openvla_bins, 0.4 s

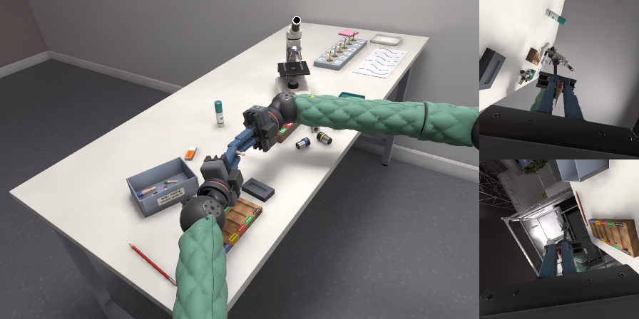R -12 -27 843, -67 55 -49, 27 80 53, 10. L -15 -9 820, 27 -59 76, -29 -80 -52, 18. Camera 641, -8 -79 -61

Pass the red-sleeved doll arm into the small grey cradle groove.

128 128 128 128 128 128 19 126 132 122 128 128 128 52
